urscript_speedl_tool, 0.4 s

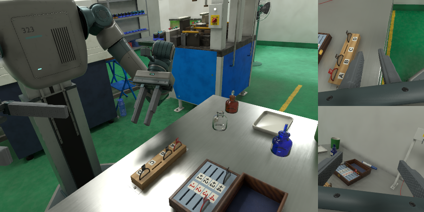R -216 168 271, 99 7 -13, -12 -9 -99, 128. L -85 325 530, -33 63 -70, -90 0 43, 34. Camera 428, -4 47 88, 100 9 0

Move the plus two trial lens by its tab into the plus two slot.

speedl(in_tool([-0.001, 0.001, 0.001, 0.00, 0.00, 0.00]), a=5) # right
rq_move(0) # right
speedl(in_tool([0.039, -0.161, 0.025, -0.36, -0.03, 0.29]), a=5) # left
rq_move(187) # left
